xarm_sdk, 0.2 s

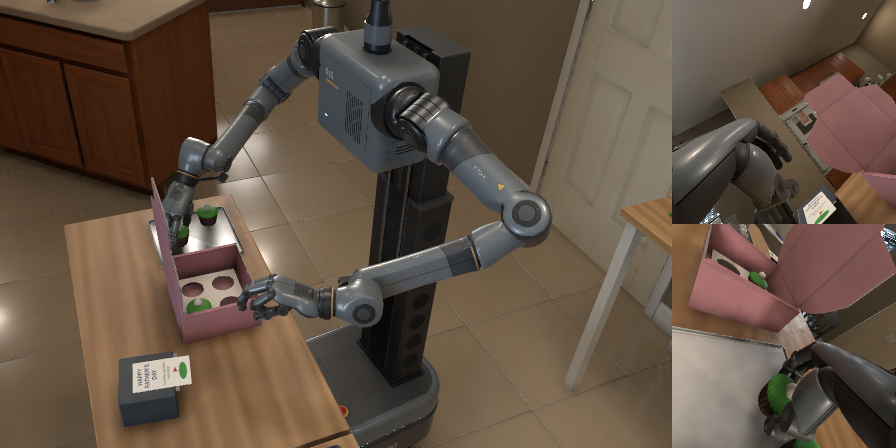R 490 -223 36, 10 -7 -99, 76 65 3, 55, tips 17 11 123, 27 82 124, 6 84 125, -13 40 66. L 499 304 220, 67 -39 -63, -54 34 -77, 24, tips 17 -27 123, 25 -67 125, 6 -67 125, -13 -40 67. Base. Camera 850 1164 1129, -42 -68 -60, -87 49 5
right.set_servo_cartesian([490.1, -223.4, 36.3, 178.2, 6.8, 130.1])
right.set_gripper_position(490)
right.move_thumb(16.8, 11.0, 123.4)
right.move_index(26.8, 82.2, 124.3)
right.move_middle(5.6, 83.6, 124.6)
right.move_ring(-13.1, 40.2, 66.4)
left.set_servo_cartesian([499.5, 303.9, 220.2, -129.4, 0.8, -121.0])
left.set_gripper_position(212)
left.move_thumb(17.2, -26.6, 123.0)
left.move_index(25.3, -67.1, 124.9)
left.move_middle(5.6, -66.9, 124.7)
left.move_ring(-13.1, -40.2, 66.7)
base.move(0.0, 0.0, 0.0)

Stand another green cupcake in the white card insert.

right.set_servo_cartesian([490.1, -223.5, 36.4, 178.2, 6.8, 130.1])
right.set_gripper_position(440)
right.move_thumb(16.8, 14.2, 123.4)
right.move_index(26.8, 79.2, 124.3)
right.move_middle(5.6, 79.6, 124.6)
right.move_ring(-13.1, 40.2, 67.4)
left.set_servo_cartesian([499.4, 303.9, 220.2, -129.4, 0.8, -121.0])
left.set_gripper_position(215)
left.move_thumb(17.3, -26.3, 123.0)
left.move_index(25.3, -67.4, 124.6)
left.move_middle(5.6, -67.3, 124.4)
left.move_ring(-13.1, -40.2, 67.4)
